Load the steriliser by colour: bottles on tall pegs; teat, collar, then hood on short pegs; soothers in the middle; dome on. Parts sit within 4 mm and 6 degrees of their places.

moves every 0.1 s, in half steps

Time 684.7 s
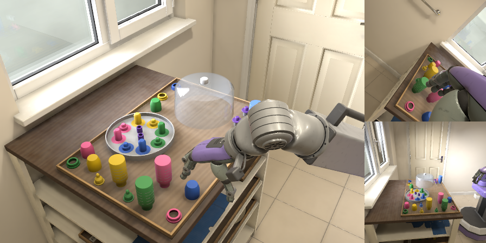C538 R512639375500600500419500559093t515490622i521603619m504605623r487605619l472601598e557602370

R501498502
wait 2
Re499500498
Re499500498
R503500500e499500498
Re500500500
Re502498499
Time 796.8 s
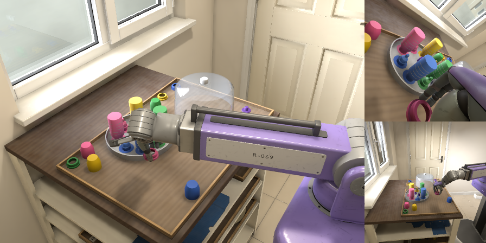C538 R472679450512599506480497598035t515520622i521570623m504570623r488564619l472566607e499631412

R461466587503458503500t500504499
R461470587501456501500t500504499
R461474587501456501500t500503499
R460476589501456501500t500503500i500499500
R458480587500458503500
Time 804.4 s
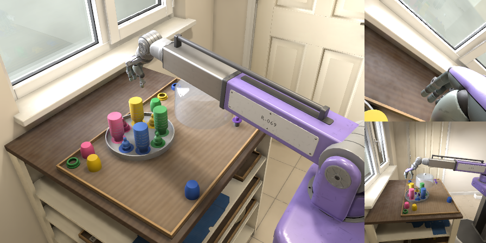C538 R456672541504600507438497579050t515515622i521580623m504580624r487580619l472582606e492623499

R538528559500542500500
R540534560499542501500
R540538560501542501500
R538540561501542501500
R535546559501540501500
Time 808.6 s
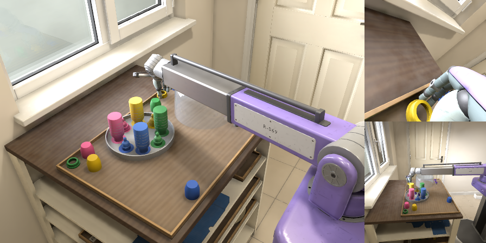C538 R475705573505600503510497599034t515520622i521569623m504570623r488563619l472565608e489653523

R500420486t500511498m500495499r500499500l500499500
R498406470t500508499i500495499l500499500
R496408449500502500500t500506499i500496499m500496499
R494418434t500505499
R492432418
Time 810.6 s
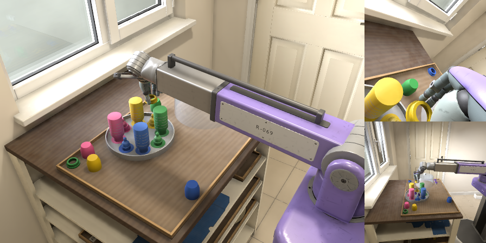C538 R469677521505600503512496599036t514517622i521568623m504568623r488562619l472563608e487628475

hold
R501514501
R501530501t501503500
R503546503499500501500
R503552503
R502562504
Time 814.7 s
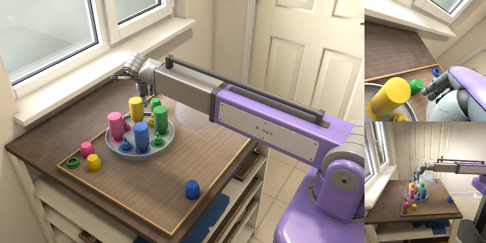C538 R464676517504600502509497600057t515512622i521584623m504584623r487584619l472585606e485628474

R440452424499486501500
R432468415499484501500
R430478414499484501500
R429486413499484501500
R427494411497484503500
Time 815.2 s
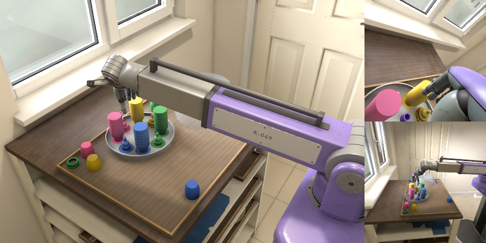C538 R447670496503600502495498600058t515511622i521585623m504584623r487584619l472585605e474622457

R429504413497484503500
R430514414499484501500
R433526417497484500500
R435538421497486500500
R439554425499486501500
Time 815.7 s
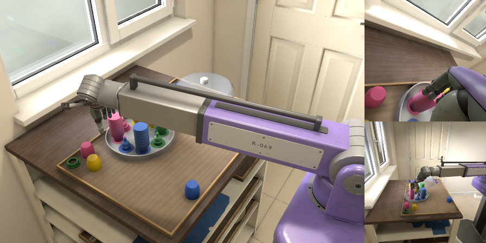C538 R430676476503600501483499598058t515511622i521585623m504584623r487584619l472585605e462625441

R448566433499488501500
R459572447499490501500
R469572463499492501500
R481560476
R491542486499498501500
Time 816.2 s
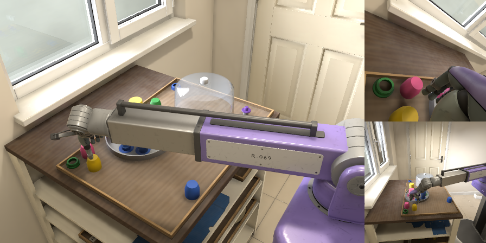C538 R421693465502600501476499597058t515511622i521585623m504584623r487584619l472585605e455640431

R498520493
R501506499
hold
hold
R504498501
hold
hold
R504498501
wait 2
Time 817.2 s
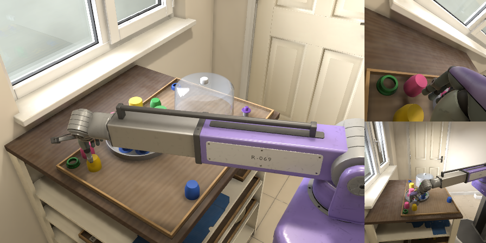C538 R421695465502600501476500597058t515511622i521585623m504584623r487584619l472585605e454642431

hold
R503510503
R503522503
R503534503
R504536501500498500500
R504534501
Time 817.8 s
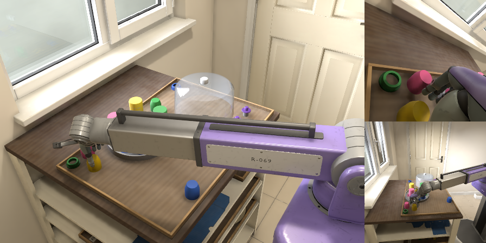C538 R421701465502600501476500597058t515511622i521585623m504584623r487584619l472585605e454648431

R504528501
R501520501
R501514501
R503510500
R503506500
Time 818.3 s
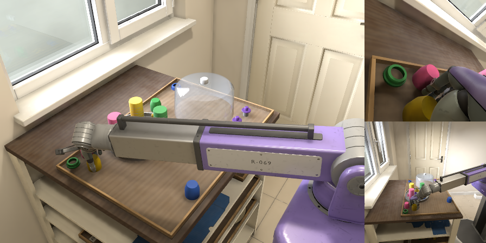C538 R421706465502600501475500597058t515511622i521585623m504584623r487584619l472585605e455652431

R503502500
hold
Rt500504500i500501500m500497500r500496500l500497501
Rt500506500i500497500m500495500r500495500l500495501
Ri500494500r500495500
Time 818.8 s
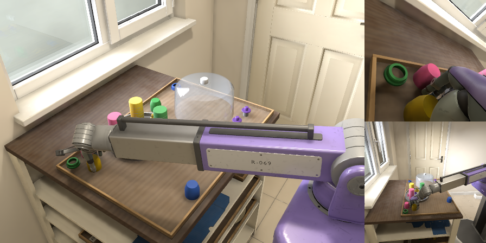C538 R421707465502600501475500597052t515515622i521583623m504581623r487581619l472582606e454653431

Rt500502500i500493500m500495500r500495500l500496501
Ri500493500m500495500r500495500l500499500
Rt500500499l500497501
Rt500501500i500501500r500498500
Rt500503500i500500499
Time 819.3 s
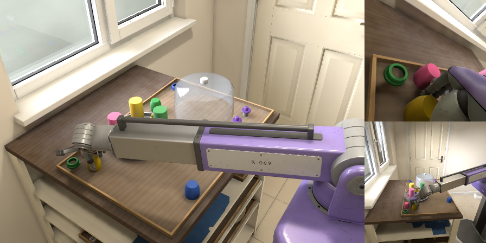C538 R421707465502600501475500597045t515516622i521577623m504576623r487575619l472578607e454653431

Ri500499499
Ri500491499r500497500l501497500
Rt501506498i500489499m500497499r500494500l501493500
Rt501512497i500488499m500496499r500493500l500492500
Ri500491499
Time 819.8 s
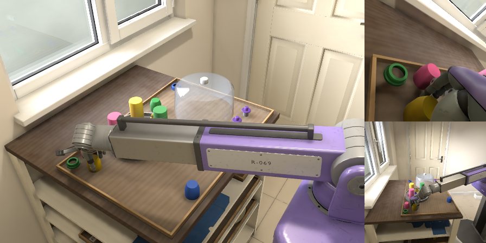C538 R421707465502600501475500597041t515517622i521573623m504574622r487569619l472570607e454653431

R503496500t501513498r500497500
R503490500t501510498
R503482500t501509499i499492500
R503466503t501508499i499493500m500499500
R503448503t501506499i499494499
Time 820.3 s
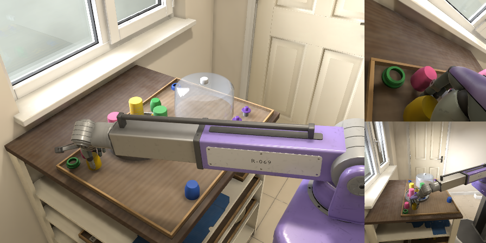C538 R421703465502600501475500597041t515517622i521573624m504574623r488567619l472569607e455650431

R506426506500502500500t501504499i500495499
R513406510t501503500
R522396524500506500500t501502500i500496500m499500500
R535400539499510501500
R546412553500512500500t501502500
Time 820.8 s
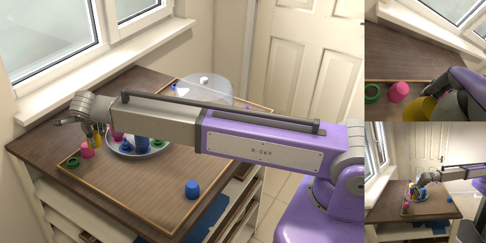C538 R425681470502600500480500598043t515516622i521572624m504574623r488567619l472569607e457632435

R558428564500514500500
R565444573500518500500t500502500
R570458580500520500500
R573472583500520500500
R574480585501520499500
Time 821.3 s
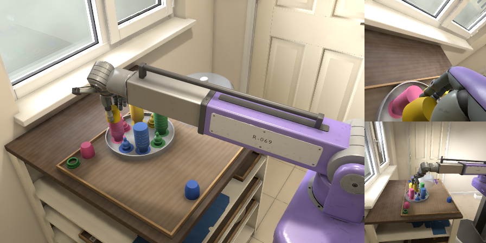C538 R441669489501600500495501600043t515515622i521572624m503574623r488567619l472569607e467621449

R576490586501520499500
R576496586501520499500
R578504586500520500500
R577508585500520500500
R573514580500520500500
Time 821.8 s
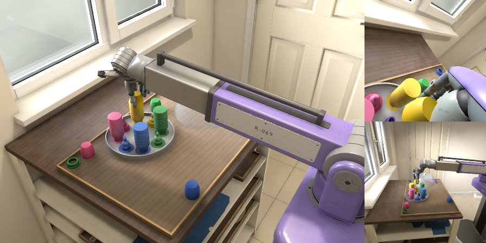C538 R459670510502600499512501599043t515515622i521572624m503574623r488567619l472569607e479621466

R564516572501518499500
R551516557501514499500
R538514542501510499500
R523510525500506500500t500502499
hold
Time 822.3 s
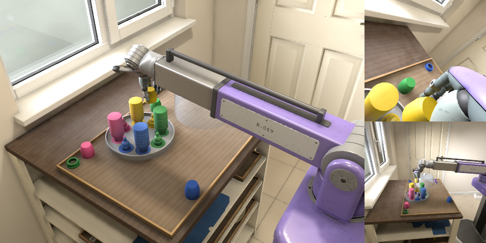C538 R469674521502600499521501598043t515515622i521572624m503574623r488567619l472569607e485625477

R506500503
hold
Rt500502500m501501500
R500498500t500503500
hold
R499498499t500503500
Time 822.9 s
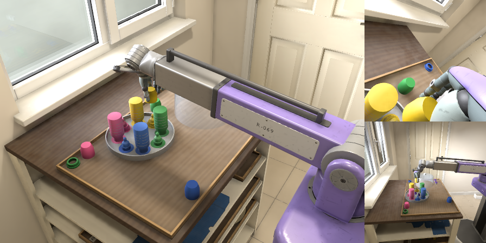C538 R469674521502600499521501598043t515515622i521572624m504575623r488567619l472569607e485625478

R499498499t500502500
hold
R501498499
hold
hold
R503514500
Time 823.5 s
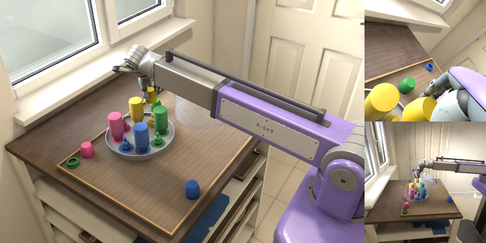C538 R468674521502600499521501598044t515515622i521572624m504575623r488567619l472569607e485625478

R503530500
R503550503503500500500
R503560503
R504570501
R503568500500502500500
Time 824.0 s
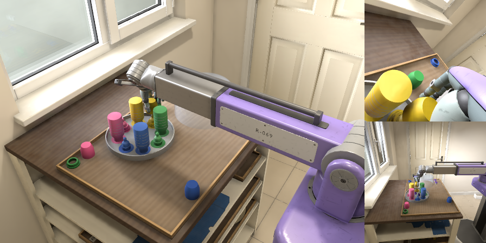C538 R469688521502600500521499598044t515515622i521572624m504575623r488567619l472569607e485636477

R503560500
R503550500
R503536500
R503528500
R503520500
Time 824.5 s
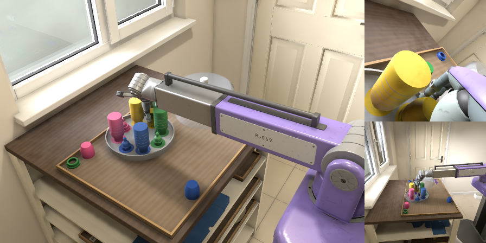C538 R469699522502600500522499598044t515515622i521572624m504575623r488567619l472569607e485646478

R503516500
R503510500
R501506501t500502500i500498500
Rt500501500i500499500
Rt500499500i500501500
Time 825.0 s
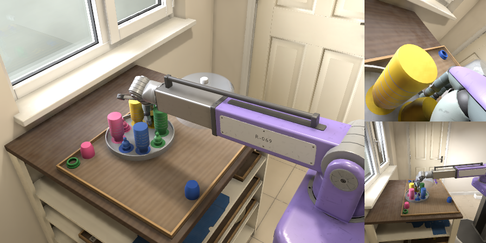C538 R469701522502600500522499598044t515514622i521572624m504575623r488567619l472569607e485648478

R501498499m500501500r500501500l500501500
Rt500499500i500501500m500502500r500502500l500502500
Rt500498500i500501500m500502500
Rt500497500i500503500m500504500r500504500l500504500
Rt500495500i500507499m500507500r500509500l500509500
Rt500497500i500509499m500505500r500512500l501509499
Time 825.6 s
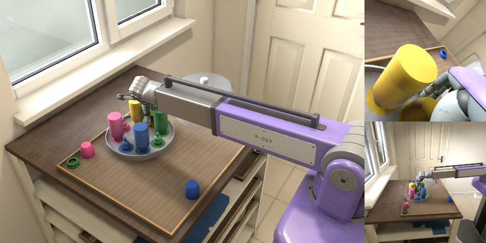C538 R469702522502600500522499598055t515510622i521577623m504581623r487574620l472576607e485648478

Rt500500499i500508499r500511500l501509499
R503496500t500503500i500504500l500507499
R503484500t500503500
R503468500
R501444499
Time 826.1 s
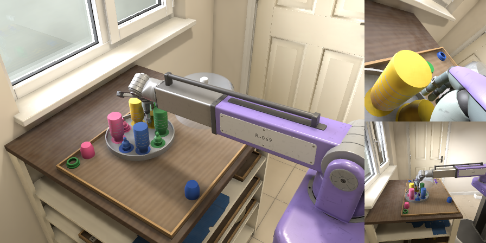C538 R469698522502600500522499598056t515512622i521583623m504582623r487583620l472585606e485646478

R501426499501500499500t500499500i500501500m500502500r500502500l500501500
R494404494
R484396488500498500500
R458406468
R435428452500496500500
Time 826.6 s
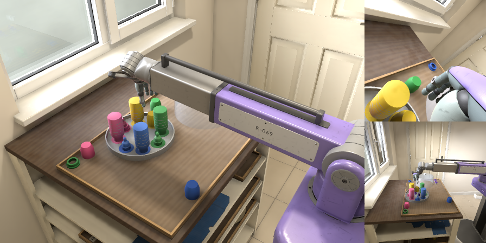C538 R463676518502600500521499598058t515511622i521584623m504584623r487585620l472585606e482628475

R415452438500494500500
R407464436500494500500
R405476434499494501500
R404484433499494501500
R405496431499494501500
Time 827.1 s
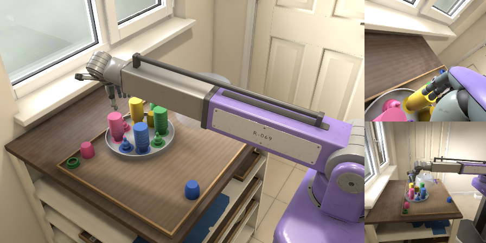C538 R440669502503600500516499599058t515511622i521584623m504584623r487585620l472585606e462621463

R405506431499494501500
R408520434499494501500
R412532436
R418552441499496501500
R428568448500496503500
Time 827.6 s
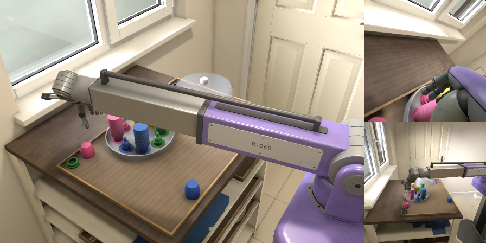C538 R418678486502600500512500599058t515511622i521584623m504584623r487585620l472585606e442626450

R448578464500496503500
R468578475
R486564489500498500500
R497548494
R501524499
